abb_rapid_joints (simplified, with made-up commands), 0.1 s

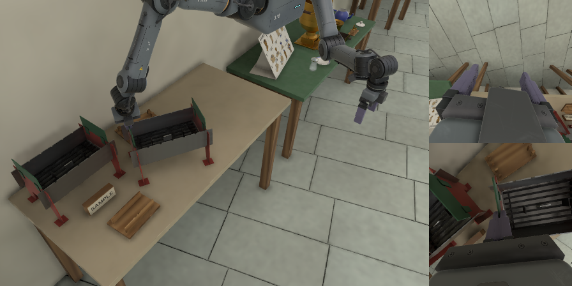R joints 11 116 -103 92 -23 28 96, -113 -699 1018, -34 14 -93, 37 93 0, 3. L joints 35 -16 -31 76 14 -115 21, 533 -46 1071, 0 0 -100, 0 -100 0, 94. Torso joints 566. Base. Camera 860 -1175 1937, -51 50 -71, 70 71 -1
T_ROB_R: MoveAbsJ [11.1,115.8,-103.2,92.0,-22.9,27.9,96.2], v10, fine, tool0;
T_ROB_R: g_MoveTo 2.8;
T_ROB_L: MoveAbsJ [35.0,-15.8,-31.0,76.4,14.5,-114.7,20.8], v10, fine, tool0;
T_ROB_L: g_MoveTo 94.0;
Set_torso [566.4];
Set_base [0.0,0.0,0.0];

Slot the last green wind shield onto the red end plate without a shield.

T_ROB_R: MoveAbsJ [11.2,115.2,-103.3,91.7,-22.8,27.6,96.4], v30, fine, tool0;
T_ROB_R: g_MoveTo 0.0;
